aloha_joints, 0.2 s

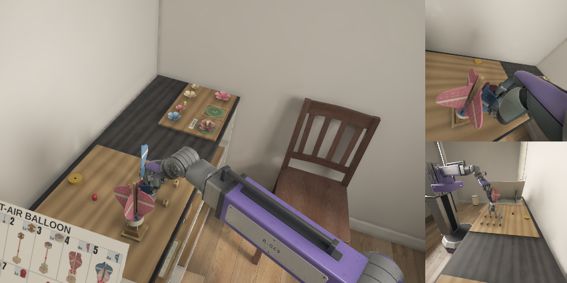R joints 21 91 33 -5 -53 23, 646 -223 214, 11 12 -99, 77 -64 1, 13, tips 15 34 122, 24 62 123, 6 62 123, -8 31 78, -18 32 70. Torso joints 700. Base. Camera 320 446 1026, 17 -76 -63, -94 -32 13
[0.374, 1.588, 0.033, -0.086, -0.919, 0.407, 0.14, 0.015, 0.034, 0.122, 0.024, 0.062, 0.123, 0.006, 0.062, 0.123, -0.008, 0.031, 0.078, -0.018, 0.032, 0.070, 0.700, 0.000, 0.000, 0.000]

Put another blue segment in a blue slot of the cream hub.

[0.393, 1.633, 0.038, -0.055, -0.971, 0.357, 0.14, 0.015, 0.034, 0.122, 0.024, 0.062, 0.123, 0.006, 0.062, 0.123, -0.009, 0.031, 0.077, -0.018, 0.033, 0.071, 0.700, 0.000, 0.000, 0.000]
